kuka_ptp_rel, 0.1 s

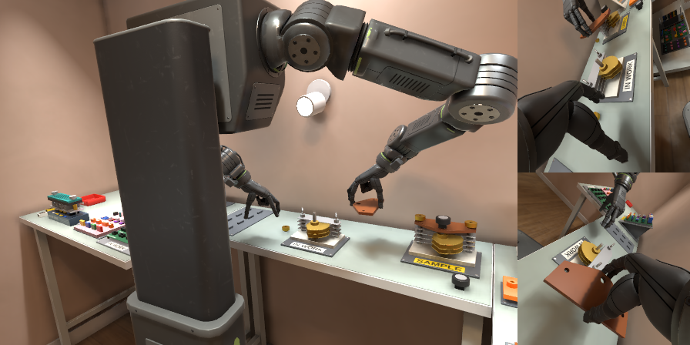R joints 34 66 -64 101 100 -50 -69, 397 -248 134, 1 0 -100, 8 100 0, 65, tips 13 2 106, 20 80 106, 6 80 105, -8 36 47, -18 35 43. L joints 70 39 -129 120 2 -37 72, 324 60 92, 0 0 -100, -53 85 0, 81, tips 12 10 103, 20 -87 105, 5 -89 106, -8 -34 55, -18 -33 50. Torso joints 883. Base. Camera -497 -403 425, 85 48 -20, 47 -88 -8

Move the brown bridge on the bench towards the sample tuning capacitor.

R: PTP_REL {A1 -0.51, A2 -2.80, A3 -0.51, A4 -4.58, A5 0.27, A6 -2.41, A7 -6.83}
R: GRIP(50.3)
